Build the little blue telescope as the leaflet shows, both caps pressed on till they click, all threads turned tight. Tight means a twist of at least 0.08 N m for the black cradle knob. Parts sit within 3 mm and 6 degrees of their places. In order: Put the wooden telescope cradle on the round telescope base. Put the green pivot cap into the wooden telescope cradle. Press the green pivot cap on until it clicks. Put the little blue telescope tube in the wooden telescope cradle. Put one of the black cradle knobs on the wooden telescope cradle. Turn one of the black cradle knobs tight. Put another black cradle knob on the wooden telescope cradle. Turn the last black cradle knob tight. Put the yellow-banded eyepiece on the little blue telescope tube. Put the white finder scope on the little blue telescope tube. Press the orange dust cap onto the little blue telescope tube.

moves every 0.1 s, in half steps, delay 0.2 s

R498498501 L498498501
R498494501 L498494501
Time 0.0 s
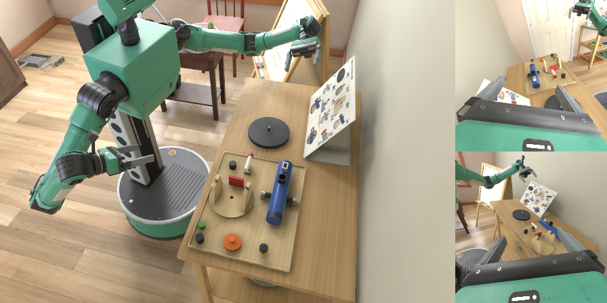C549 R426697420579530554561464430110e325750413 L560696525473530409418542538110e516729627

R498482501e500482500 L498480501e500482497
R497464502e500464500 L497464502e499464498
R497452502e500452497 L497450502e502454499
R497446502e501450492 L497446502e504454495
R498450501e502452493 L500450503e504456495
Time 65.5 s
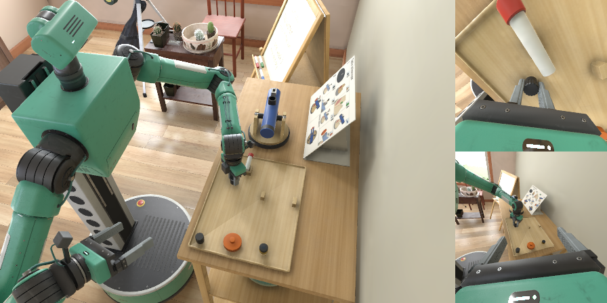C549 R439677340561530573578464449110e344730306 L494774447500600500553500415029e480719539

L498456502
L498458502
L500468502
L498482502
hold
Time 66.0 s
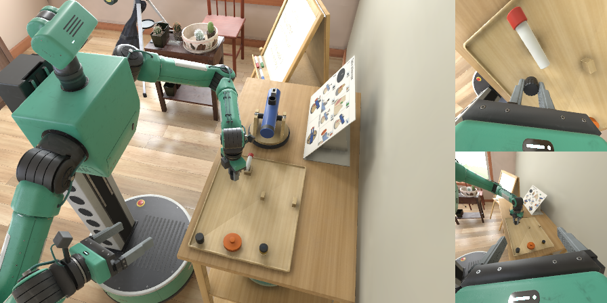C549 R439677340561530573578464449110e344730306 L494765447500600500553500415029e482715539

hold
hold
L503476510500496500500
L506454522500490500500
L516446547500480500500
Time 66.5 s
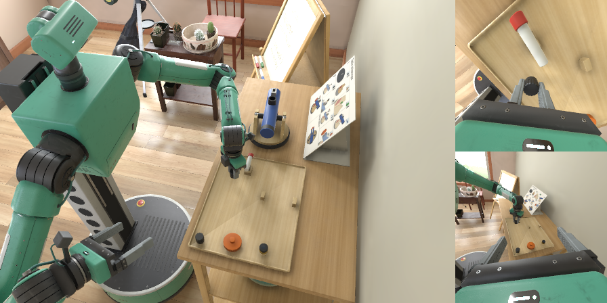C549 R439677340561530573578464449110e344730306 L494763447500600500553501415029e482715539

L526452572500474500500
L529460586500470500500e478468572
L529464590500470500500e474466572
L531464590500470500500
L533468588500470500500
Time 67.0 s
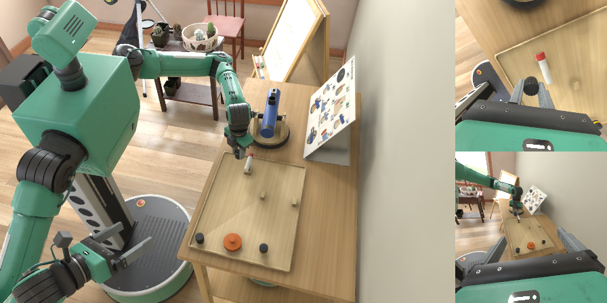C549 R439677340561530573578464449110e344730306 L500750464500600500570500429029e479708552

L533468588500470500500
L531468590500470500500
L529470590500472500500
L531470590502470500500
L533470590502470500500
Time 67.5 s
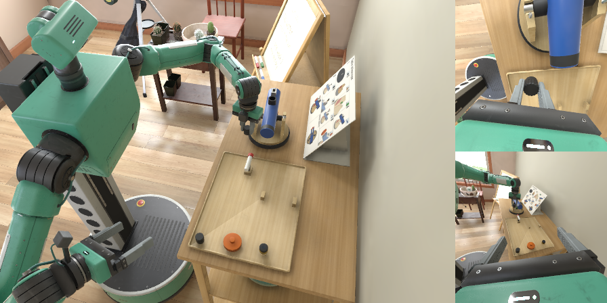C549 R439677340561530573578464449110e344730306 L509741488500600500588500452029e469699570

L531472586500472500500
L526478574500476500500
L521486561500480500500
L511498537500486500500
L506506520502492500500
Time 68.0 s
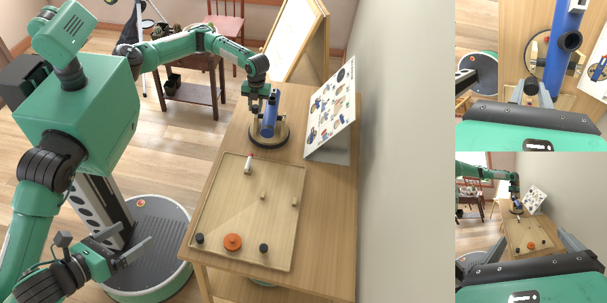C549 R439677341561530573578464449110e344730306 L517735511500600500597500476029e460693582

L501508508502496498500
hold
L498500500
hold
hold
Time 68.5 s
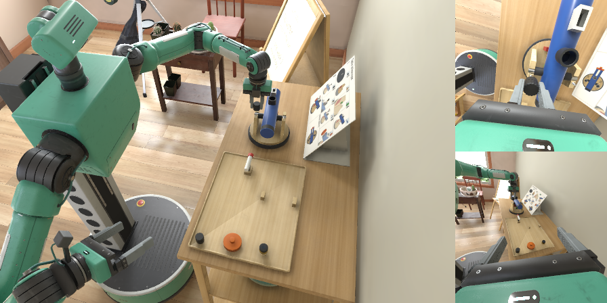C549 R439677341561530573578464449110e344730306 L519736515500600500598500481029e457692584

hold
hold
L498498498
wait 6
L498508502
L496518502
L496520502
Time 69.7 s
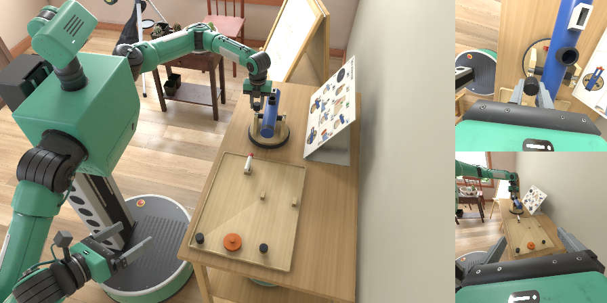C549 R439677341561530573578464449110e344730306 L519736514500600500598500481029e457692583

L496516502
L498510500498500500500
L498506500
L498508500
L498510500e504496498
